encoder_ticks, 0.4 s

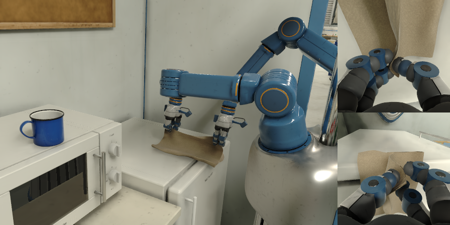R joints -30 65 8 99 -25 28 -77, 360 164 929, -10 17 -98, -70 69 20, 0, tips 0 -2 114, 16 23 115, -19 11 121. L joints 51 77 67 80 83 -85 164, 538 335 926, -4 14 -99, -70 70 12, 0, tips 0 9 112, 16 -10 114, -16 -9 114. Torso joints 290. Camera -715 722 1426, 91 -27 -31, -27 -96 5
1707,2793,2134,3178,1761,2371,1176,0,0,-2,114,16,23,115,-19,11,121,2626,2924,2809,2955,2993,1084,3912,0,0,9,112,16,-10,114,-16,-9,114,290

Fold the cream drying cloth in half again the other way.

1783,2832,2155,3151,1756,2360,1122,0,0,5,109,15,22,115,-15,-1,115,2575,2965,2777,2887,2974,1093,3905,0,0,8,111,15,-9,114,-15,-8,114,290
